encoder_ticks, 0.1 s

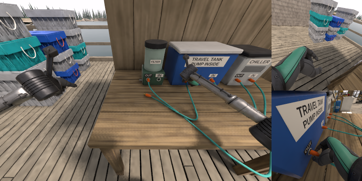R joints 71 41 -57 77 17 -83 129, 714 -360 65, 63 4 -78, 5 -100 -1, 7, tips 14 33 124, 15 63 126, 7 45 63, -10 43 55, -22 42 51. L joints 45 68 -31 135 24 -100 137, 521 317 167, 73 -14 -67, -18 -98 1, 16, tips 15 -25 124, 16 -69 125, 6 -43 74, -10 -41 66, -21 -39 59. Torso joints 212. Base. Head 0 30. Camera 164 0 422, 78 0 -63, 0 -100 0
2856,2517,1395,2924,2241,1105,3513,7,14,33,124,15,63,126,7,45,63,-10,43,55,-22,42,51,2566,2825,1699,3584,2320,910,3612,16,15,-25,124,16,-69,125,6,-43,74,-10,-41,66,-21,-39,59,212,0,0,2048,2048,2384

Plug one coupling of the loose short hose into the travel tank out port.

2822,2556,1382,2989,2204,1125,3609,8,14,31,124,15,64,125,7,45,63,-10,44,55,-22,42,50,2565,2824,1697,3584,2319,910,3613,16,15,-25,124,15,-68,125,6,-43,74,-10,-41,66,-21,-39,59,213,0,0,2048,2048,2384
